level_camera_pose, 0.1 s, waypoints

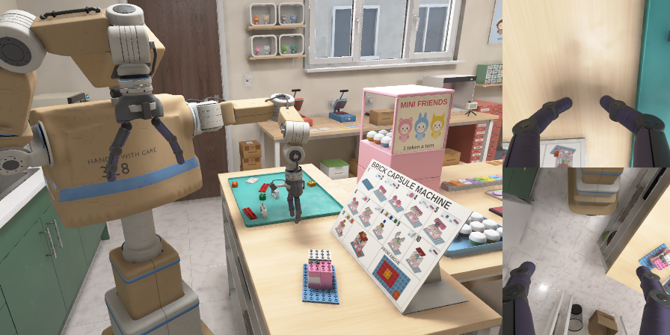R -224 210 644, 0 100 0, 78 0 62, 126, tips 0 -74 146, 0 74 147. L 130 553 1046, 1 100 0, -17 0 99, 35, tips 0 26 146, 0 -26 146. Base. Camera 629, -1 33 94, 100 4 0
R444552411500600500578500562126t500500500i500500500 L532638511501600500483500599035t500500500i500500500 B500500500

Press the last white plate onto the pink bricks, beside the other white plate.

R444553411500600500578500562126 L523640540501600500462500592035i500499500 B501500500
